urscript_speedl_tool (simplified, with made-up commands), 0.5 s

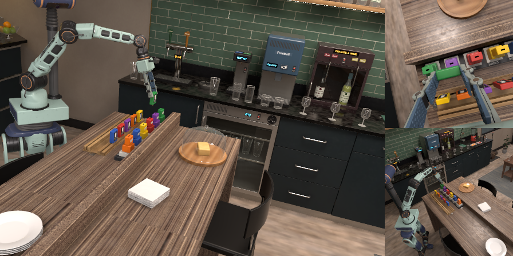R -147 606 1890, 33 94 -10, -28 0 -96, 49. Base. Camera 842, 5 39 92, 99 -12 0

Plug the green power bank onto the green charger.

speedl(in_tool([0.026, -0.139, 0.050, 0.01, 0.02, 0.01]), a=5)
rq_move(182)
set_base([0.000, 0.000, 0.000])
